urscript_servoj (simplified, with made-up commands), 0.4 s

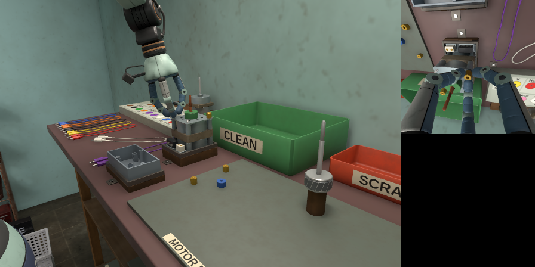R joints -30 28 101 -23 45 -11, 461 213 125, 15 -16 -98, 54 84 -6, 15, tips 0 -14 147, 14 8 147, -13 8 147. Torso joints 288. Base. Camera 93 -427 300, 55 77 -31, 80 -59 -5
servoj([-0.5313, 0.4807, 1.7634, -0.4029, 0.7803, -0.1969])
rq_move(228)
set_thumb([0.000, -0.014, 0.147])
set_index([0.014, 0.008, 0.147])
set_middle([-0.013, 0.008, 0.147])
set_torso([0.288])
set_base([0.000, 0.000, 0.0000])

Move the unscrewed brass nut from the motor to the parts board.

servoj([-0.5096, 0.4811, 1.7520, -0.3308, 0.7868, -0.1476])
rq_move(255)
set_thumb([0.000, -0.008, 0.146])
set_index([0.009, 0.006, 0.145])
set_middle([-0.008, 0.004, 0.145])
